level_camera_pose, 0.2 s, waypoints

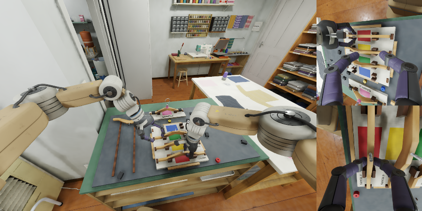R 159 578 298, -2 100 3, -15 -3 99, 5, tips 0 -10 145, 0 11 146. L -7 444 306, 51 85 -10, -85 49 -18, 41, tips 0 29 146, 0 -28 147. Base. Head 11 38. Camera 657, 0 63 78, 100 0 0
R540645324498600503485497599005t500500500i500500500 L498611326551585490415549482041t500500500i500500500 B500500500 E500500

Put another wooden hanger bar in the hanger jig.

R540645324498600503485497599000t500528483i500459471
